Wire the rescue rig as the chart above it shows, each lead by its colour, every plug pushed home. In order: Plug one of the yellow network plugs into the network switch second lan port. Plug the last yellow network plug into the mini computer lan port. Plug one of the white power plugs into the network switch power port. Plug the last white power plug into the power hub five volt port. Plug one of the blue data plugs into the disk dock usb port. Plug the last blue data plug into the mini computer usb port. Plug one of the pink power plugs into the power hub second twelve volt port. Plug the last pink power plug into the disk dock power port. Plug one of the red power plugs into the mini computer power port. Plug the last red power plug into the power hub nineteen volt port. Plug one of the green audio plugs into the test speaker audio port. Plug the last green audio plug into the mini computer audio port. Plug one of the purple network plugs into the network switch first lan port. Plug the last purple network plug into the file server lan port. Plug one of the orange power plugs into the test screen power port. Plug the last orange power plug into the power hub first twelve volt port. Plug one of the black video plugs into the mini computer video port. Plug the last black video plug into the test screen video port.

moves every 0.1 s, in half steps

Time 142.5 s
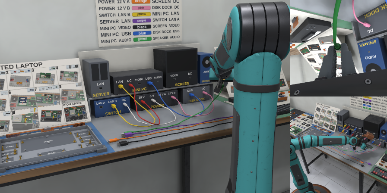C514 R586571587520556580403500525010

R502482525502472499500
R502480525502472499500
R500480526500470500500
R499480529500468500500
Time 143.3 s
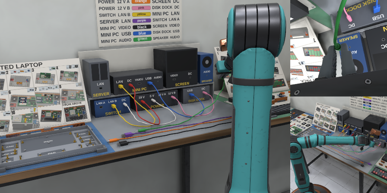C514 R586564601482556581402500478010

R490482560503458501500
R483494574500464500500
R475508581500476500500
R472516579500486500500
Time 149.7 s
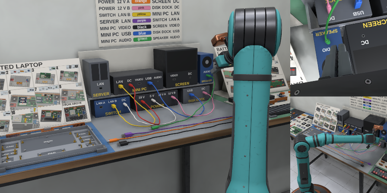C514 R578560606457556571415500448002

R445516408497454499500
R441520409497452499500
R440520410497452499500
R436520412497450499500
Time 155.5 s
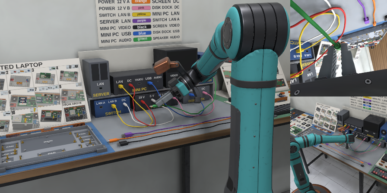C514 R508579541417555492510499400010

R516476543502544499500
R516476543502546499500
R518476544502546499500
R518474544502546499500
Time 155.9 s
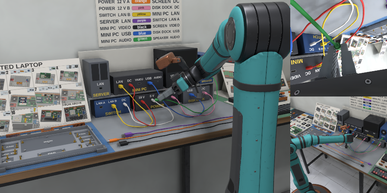C514 R511575549418556515482500402010

R518476544502544499500
R518476544502544499500
R518476544502546499500
R518476544502546499500
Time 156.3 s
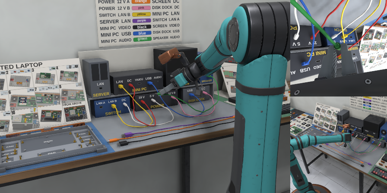C514 R514571557425556536456500410010

R518474544502546499500
R516476545502544499500
R516476545502546499500
R518476544502546499500
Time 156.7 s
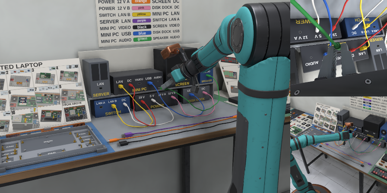C514 R517567566438556555433500426010

R517476543502546499500
R518476544502544499500
R513478549502544499500
R506486562502538499500
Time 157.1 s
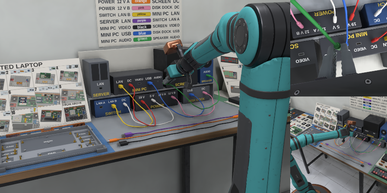C514 R520563574456556570415500447010

R494498576502532499500
R484512582500522500500
R477518576
R478518558
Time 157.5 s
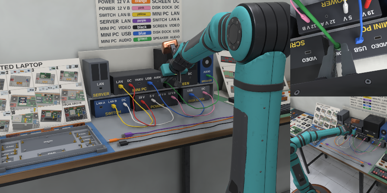C514 R518565588467556576408500461010

R482514542
R489506522
hold
hold
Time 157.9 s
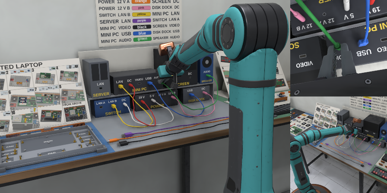C514 R515567594467556576408500461010

hold
R499498503
R497500508
R496500510
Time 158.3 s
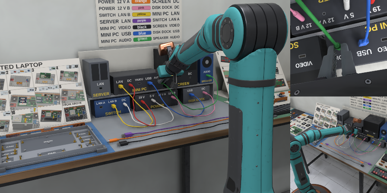C514 R515567595467556576408500461010

R496498510
R496496510
R495496509
R496496506
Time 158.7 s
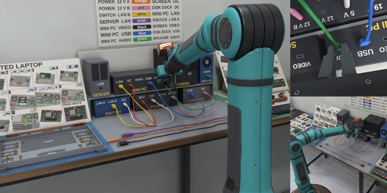C514 R514567597467556576408500461010

hold
hold
hold
R498496505
R494496511
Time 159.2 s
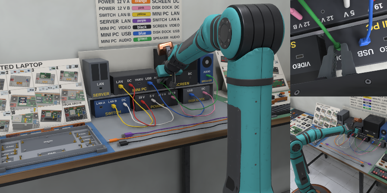C514 R514567597467556576408500461010

R492496516504500500500
R492496516
hold
R494496511
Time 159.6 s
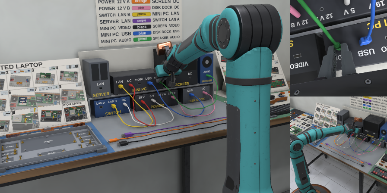C514 R513567599468556576408500461010

hold
hold
R495496509
R496496510505500502500
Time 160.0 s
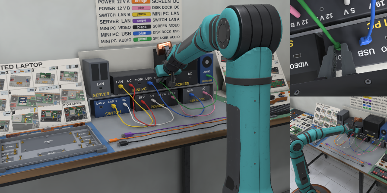C514 R513567599468556576408500461010

hold
hold
R497498503503500501500
R500498496500500500500
hold
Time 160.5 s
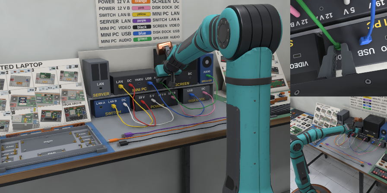C514 R513567599467555577408500461010

hold
R500498496
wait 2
R500498496500500500510
hold
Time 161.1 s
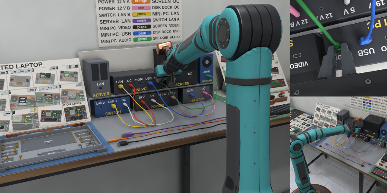C514 R513567599467555577408500461014

hold
hold
hold
hold
R504488488
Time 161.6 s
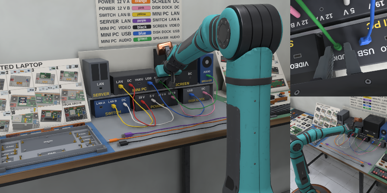C514 R513567599467555577408500461020

R510480472
R518464443500498500500
R523458419499492498486
R513468404497480499500
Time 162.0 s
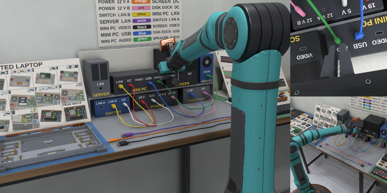C514 R517561589466556576409501458002

R499488401497468499500
R484508407497458499500
R478516414497454499500
R476522419497454499500
